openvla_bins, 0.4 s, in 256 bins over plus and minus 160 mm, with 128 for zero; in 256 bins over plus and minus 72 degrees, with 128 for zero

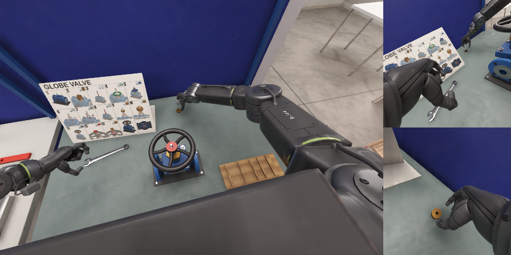R -66 -122 805, -20 59 79, -39 -78 49, 25, tips 13 13 105, 13 66 105, 5 36 63, -8 34 56, -18 33 50. L -364 116 490, 39 41 83, -11 91 -40, 25, tips 13 -13 90, 13 -66 91, 6 -36 62, -8 -33 56, -18 -33 50. Base. Head -13 58. Camera 668, 0 -53 -85

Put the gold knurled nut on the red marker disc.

128 128 129 127 128 128 79 128 128 128 128 128 128 128 128 128 128 128 128 128 128 128 128 128 128 128 128 128 81 128 128 128 128 128 128 128 128 128 128 128 128 128 128 128 128 128 128 128 128
